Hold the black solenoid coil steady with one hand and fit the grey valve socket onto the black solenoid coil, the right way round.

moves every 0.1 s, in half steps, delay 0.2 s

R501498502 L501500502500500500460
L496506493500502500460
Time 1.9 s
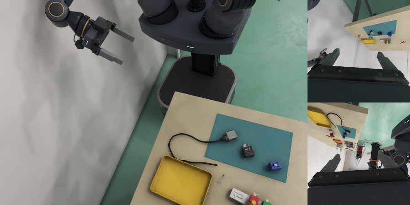C559 R456641380580552470521522595110e431577464 L578630387433562459558509419110e565571465

L487518477499504498460
L478532458499506496500
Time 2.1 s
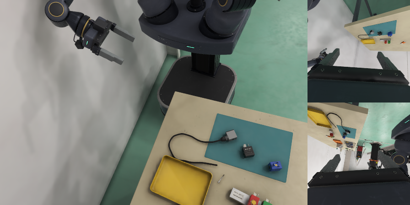C559 R456641380580552470521522595110e431577464 L578630387433562459558509419110e565571465

L470544446499510496460
L466550437499510496467
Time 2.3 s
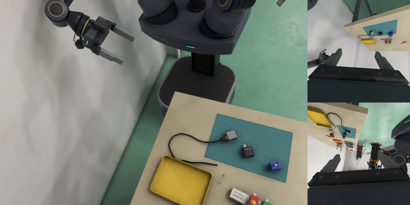C559 R456641380580552470521522595110e431577464 L576633383433563461556509418089e566571463

R501500502 L463556427499512496500
L463558425497512497500
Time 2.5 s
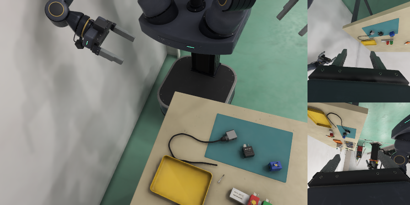C559 R456641380580552470521522595110e431577464 L573638377432564463553508416060e569570458

L460560424496512495500
L460558424496512495500
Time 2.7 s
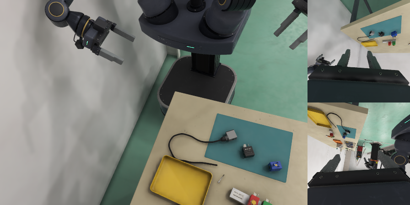C559 R456641380580552470521522595110e431577464 L569644369431564466549507413048e572570450

L460558424498512494500
L460560424498512494500
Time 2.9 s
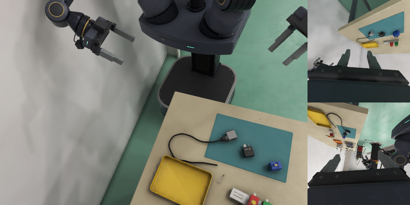C559 R456641380580552470521522595110e431577464 L564651360431565469545506411048e575570440

L462558423496512495500
L462556423496512495500
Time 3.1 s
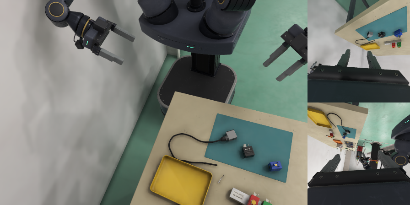C559 R456641380580552470521522595110e431577464 L560657352431567472541505409048e577571429

L460560422497512497500
L459562428497510497500
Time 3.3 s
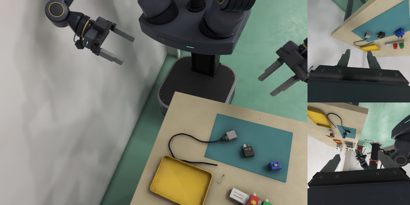C559 R456641380580552470521522595110e431576464 L556664344431568475536503407048e577573419

L457566435498510494500
L456566452499508496500
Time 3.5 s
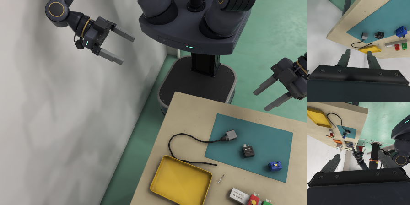C559 R456641380580552470521522595110e431576464 L551670336430568478532502405048e576577408

L457564471498506499500
L465552487498502499500
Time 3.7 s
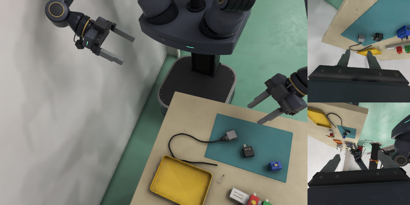C559 R456641380580552470521522595110e431576464 L547678329431570481528501404048e575582398

L474540495
L483524499499500498500
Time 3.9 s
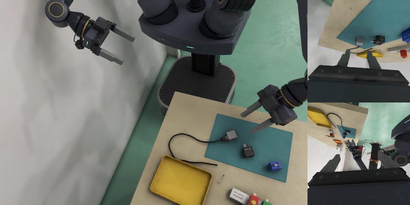C559 R456641379580552470521522595110e431576464 L542685326431570482527501404048e574586392

L492510500
hold
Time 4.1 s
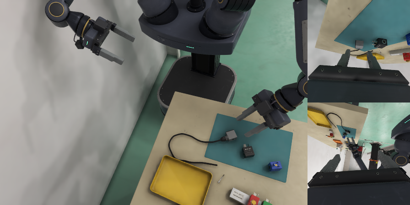C559 R456641380580552470521522595110e431576464 L540689326431570481527501404048e573588388

hold
hold
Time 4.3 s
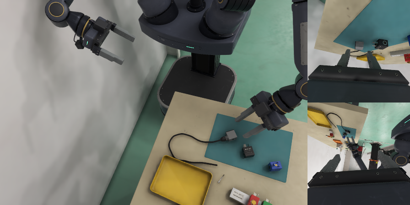C559 R456641380580552470521522595110e431576464 L539689326431570481527500404048e573589388

hold
hold
L501496504
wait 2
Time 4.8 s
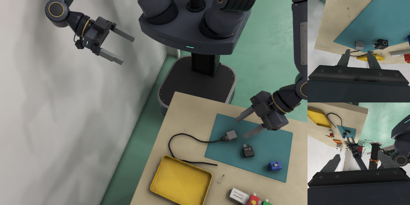C559 R456641380580552470521522595110e431576464 L539689326431570481527500404048e573589388

hold
L490508501
L481518497498500501500
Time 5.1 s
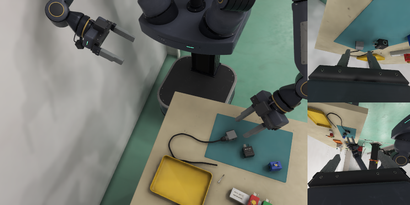C559 R456641380580552470521522595110e431576464 L539689326431570481527500404048e573588388

L474526495
L474526495499500502500
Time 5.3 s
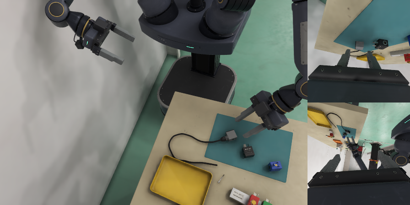C559 R456641380580552470521522595110e431576464 L538690326431570481527500404048e573589387

L476524494
L480520495
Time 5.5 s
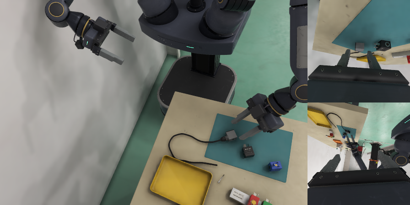C559 R456641380580552470521522595110e431576464 L536693325431570481527500404048e572590385

L485514498
L489510499
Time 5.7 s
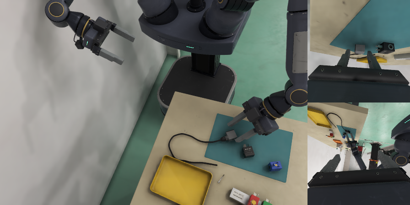C559 R456641380580552470521522595110e431576464 L533695324430569481527500404048e572592383

L494504500
hold
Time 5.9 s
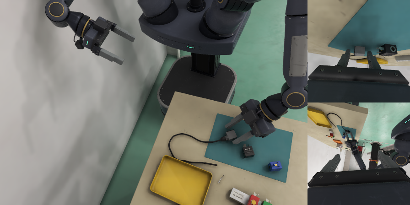C559 R456641380580552470521522595110e431576464 L531697324431569481526500404048e571594382

hold
R499498502500500500460 L499498502500500500460
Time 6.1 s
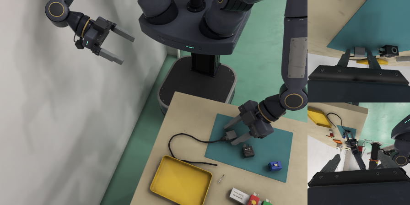C559 R456641380580552470521522595110e431576464 L531698323431569481527500404048e571594381

R499498502500500500460 L501498502500500500460
R501500502500500500460 L501498502500500500460
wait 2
